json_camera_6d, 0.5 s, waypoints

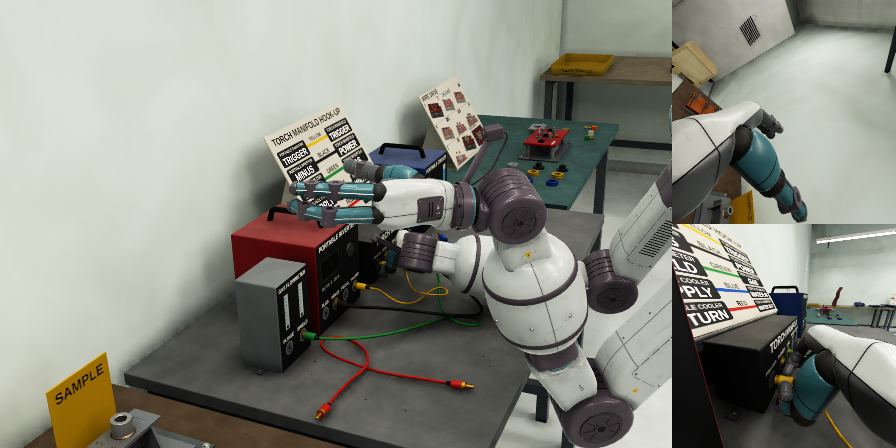R 131 109 2038, -38 57 73, 40 -61 68, 1, tips 25 42 133, 27 71 136, 9 56 79. L -9 -59 1079, -87 -23 44, 49 -32 81, 119, tips 21 14 152, 30 -130 154, 6 -130 154. Base. Camera 881, -4 -93 -36
{"right": {"position": [0.131, 0.109, 2.038], "rotation": [-0.835, -0.551, -0.008, 0.397, -0.611, 0.685], "gripper": 0.001, "thumb": [0.025, 0.042, 0.133], "index": [0.027, 0.071, 0.136], "middle": [0.009, 0.056, 0.079]}, "left": {"position": [-0.009, -0.059, 1.079], "rotation": [0.050, -0.920, -0.388, 0.491, -0.316, 0.812], "gripper": 0.119, "thumb": [0.021, 0.014, 0.152], "index": [0.030, -0.130, 0.154], "middle": [0.006, -0.130, 0.154]}, "base": [0.000, 0.000, 0.000]}

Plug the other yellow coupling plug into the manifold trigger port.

{"right": {"position": [0.122, 0.112, 2.040], "rotation": [-0.787, -0.614, 0.058, 0.506, -0.589, 0.630], "gripper": 0.000, "thumb": [0.026, 0.054, 0.127], "index": [0.030, 0.058, 0.128], "middle": [0.009, 0.056, 0.079]}, "left": {"position": [-0.009, -0.058, 1.079], "rotation": [0.050, -0.920, -0.388, 0.491, -0.316, 0.812], "gripper": 0.119, "thumb": [0.021, 0.013, 0.152], "index": [0.030, -0.130, 0.154], "middle": [0.006, -0.130, 0.154]}, "base": [0.000, 0.000, 0.000]}
